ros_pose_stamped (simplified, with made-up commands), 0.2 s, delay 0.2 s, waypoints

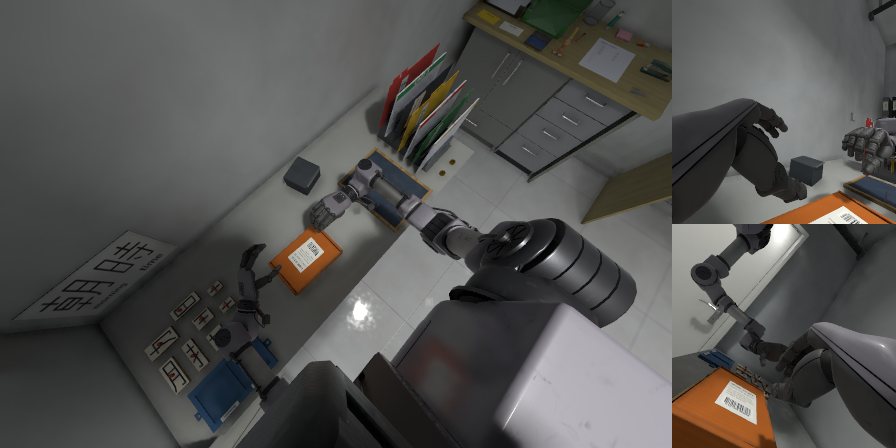R 391 -172 163, 5 80 -59, 3 59 81, 17, tips 15 30 125, 22 62 126, 5 62 126, -12 63 122, -32 64 110. L 436 19 180, 18 -91 -38, -76 12 -64, 78, tips 15 0 124, 25 -93 125, 5 -93 125, -15 -93 122, -38 -92 108. Base. Camera 196 -38 901, 22 -23 -95, -73 -69 0
right_pose: {position: {x: 0.3911, y: -0.1721, z: 0.1634}, orientation: {x: 0.025, y: 0.892, z: 0.451, w: 0.017}}
right_gripper: {position: 0.0168}
right_thumb: {thumb_x: 0.0145, thumb_y: 0.0304, thumb_z: 0.1247}
right_index: {index_x: 0.0218, index_y: 0.0621, index_z: 0.1255}
right_middle: {middle_x: 0.0050, middle_y: 0.0624, middle_z: 0.1255}
right_ring: {ring_x: -0.0122, ring_y: 0.0631, ring_z: 0.1218}
right_little: {little_x: -0.0315, little_y: 0.0636, little_z: 0.1097}
left_pose: {position: {x: 0.4363, y: 0.0190, z: 0.1799}, orientation: {x: 0.399, y: -0.729, z: 0.530, w: 0.170}}
left_gripper: {position: 0.0780}
left_thumb: {thumb_x: 0.0146, thumb_y: 0.0000, thumb_z: 0.1245}
left_index: {index_x: 0.0247, index_y: -0.0928, index_z: 0.1255}
left_middle: {middle_x: 0.0050, middle_y: -0.0931, middle_z: 0.1252}
left_ring: {ring_x: -0.0149, ring_y: -0.0933, ring_z: 0.1219}
left_little: {little_x: -0.0376, little_y: -0.0922, little_z: 0.1076}
base: {forward: 0.0000, left: 0.0000, turn_left: 0.000}

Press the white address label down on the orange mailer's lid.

right_pose: {position: {x: 0.3895, y: -0.1816, z: 0.1747}, orientation: {x: 0.025, y: 0.891, z: 0.454, w: 0.017}}
right_gripper: {position: 0.0175}
right_thumb: {thumb_x: 0.0151, thumb_y: 0.0296, thumb_z: 0.1241}
right_index: {index_x: 0.0217, index_y: 0.0641, index_z: 0.1255}
right_middle: {middle_x: 0.0050, middle_y: 0.0638, middle_z: 0.1255}
right_ring: {ring_x: -0.0124, ring_y: 0.0645, ring_z: 0.1218}
right_little: {little_x: -0.0322, little_y: 0.0650, little_z: 0.1097}
left_pose: {position: {x: 0.4362, y: 0.0284, z: 0.1889}, orientation: {x: 0.398, y: -0.728, z: 0.532, w: 0.170}}
left_gripper: {position: 0.0784}
left_thumb: {thumb_x: 0.0148, thumb_y: -0.0002, thumb_z: 0.1245}
left_index: {index_x: 0.0248, index_y: -0.0930, index_z: 0.1255}
left_middle: {middle_x: 0.0050, middle_y: -0.0933, middle_z: 0.1252}
left_ring: {ring_x: -0.0150, ring_y: -0.0934, ring_z: 0.1219}
left_little: {little_x: -0.0379, little_y: -0.0923, little_z: 0.1076}
base: {forward: -0.0001, left: -0.0004, turn_left: 0.000}
